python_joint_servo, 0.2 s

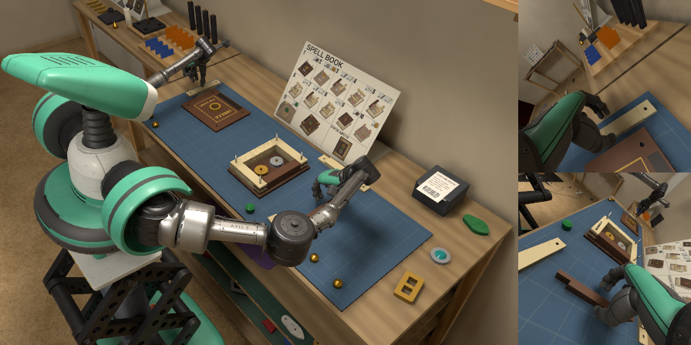R joints 83 49 -82 65 120 -77 -81, 557 -259 52, 0 0 -100, 0 100 0, 36, tips 15 21 124, 23 72 126, 6 72 126, -10 40 66, -22 39 60. L joints 69 31 -28 43 3 -94 80, 621 514 62, 0 -1 -100, 0 -100 1, 36, tips 15 -21 124, 24 -72 125, 7 -72 126, -10 -40 66, -21 -39 59. Torso joints 257. Base. Camera -193 -859 1081, 46 56 -70, 77 -63 0
right.servo_j([1.456, 0.857, -1.438, 1.133, 2.092, -1.336, -1.411])
right.gripper.move(0.036)
right.move_thumb(0.015, 0.021, 0.124)
right.move_index(0.023, 0.072, 0.126)
right.move_middle(0.006, 0.072, 0.126)
right.move_ring(-0.010, 0.040, 0.066)
right.move_little(-0.022, 0.039, 0.060)
left.servo_j([1.197, 0.540, -0.494, 0.744, 0.060, -1.638, 1.394])
left.gripper.move(0.036)
left.move_thumb(0.015, -0.021, 0.124)
left.move_index(0.024, -0.072, 0.125)
left.move_middle(0.007, -0.072, 0.126)
left.move_ring(-0.010, -0.040, 0.066)
left.move_little(-0.021, -0.039, 0.059)
torso.move(0.257)
base.move(0.000, 0.000, 0.000)

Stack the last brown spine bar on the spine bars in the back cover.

right.move_index(0.023, 0.071, 0.126)
right.move_middle(0.006, 0.071, 0.125)
right.move_little(-0.021, 0.039, 0.060)
left.servo_j([1.194, 0.530, -0.498, 0.720, 0.050, -1.607, 1.408])
left.move_index(0.024, -0.073, 0.125)
left.move_little(-0.022, -0.039, 0.059)
